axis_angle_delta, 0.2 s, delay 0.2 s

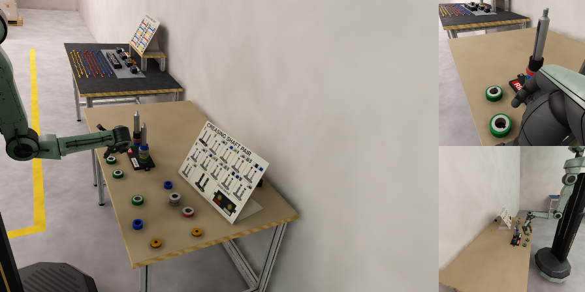R 491 -65 91, -7 53 -85, 99 12 -1, 46, tips 20 12 149, 20 101 150, 8 53 89, -13 48 80. Base. Camera -476 -1008 947, 80 33 -51, 45 -89 13

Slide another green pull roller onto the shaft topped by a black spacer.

position: 3.0 0.2 -2.3; rotation: -0.53 -0.38 -0.75 1.1; gripper: 4.6; thumb: 0.0 0.0 0.0; index: 0.0 0.0 0.0; middle: 0.0 -0.1 0.0; ring: 0.0 0.1 0.0
base: 0.0 0.0 0.0
